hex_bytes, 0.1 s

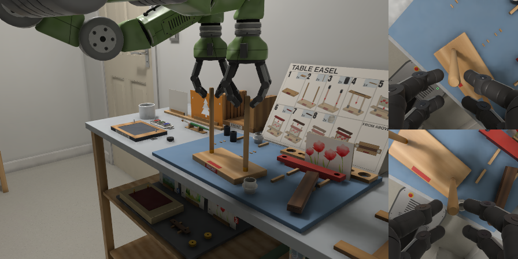R 122 159 763, 0 100 0, 95 0 -32, 24, tips 18 -20 146, 18 20 146, -18 19 146, -18 -19 147. L 44 161 900, 0 100 0, 100 0 -10, 23, tips 18 20 147, 18 -19 147, -18 -19 147, -18 19 147. Base. Camera 381, -1 29 96, 100 2 0

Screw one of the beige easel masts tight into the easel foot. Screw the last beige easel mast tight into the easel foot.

8018027F4800800800D188008008008008008008008008008008008008028027F3800800800D13800800800800800800800800800800800800800800800
